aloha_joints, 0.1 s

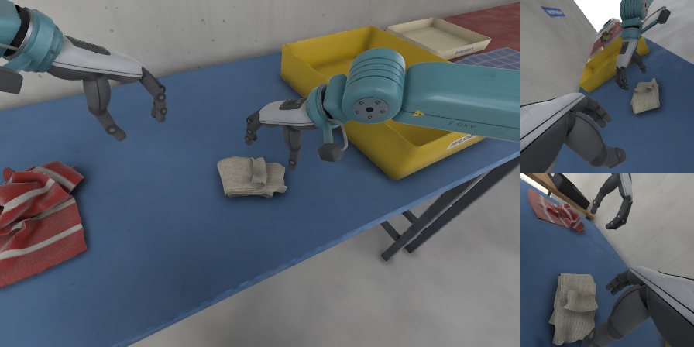R joints 105 37 -91 109 -109 45 -155, 553 -22 71, 9 13 -99, 57 81 16, 85, tips 15 -3 125, 21 97 126, 4 97 125. L joints 90 54 -50 115 84 -82 13, 527 196 162, 1 0 -100, -73 69 -1, 51, tips 15 -13 125, 21 -80 125, 4 -80 125. Torso joints 161. Base. Head 0 50. Camera 212 0 408, 64 0 -77, 0 -100 0
[1.571, 0.949, -0.874, 2.011, 1.466, -1.431, 0.231, 0.54, 0.015, -0.013, 0.125, 0.021, -0.080, 0.125, 0.004, -0.080, 0.125, 1.828, 0.640, -1.588, 1.900, -1.900, 0.785, -2.709, 0.89, 0.015, -0.003, 0.125, 0.021, 0.097, 0.126, 0.004, 0.097, 0.125, 0.161, 0.000, 0.000, 0.000, 0.000, 0.873]

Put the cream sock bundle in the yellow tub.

[1.571, 0.948, -0.874, 2.011, 1.466, -1.431, 0.231, 0.54, 0.015, -0.013, 0.125, 0.021, -0.080, 0.126, 0.004, -0.080, 0.125, 1.817, 0.645, -1.592, 1.917, -1.925, 0.783, -2.690, 0.85, 0.015, 0.000, 0.125, 0.021, 0.093, 0.126, 0.004, 0.092, 0.125, 0.161, 0.000, 0.000, 0.000, 0.000, 0.872]
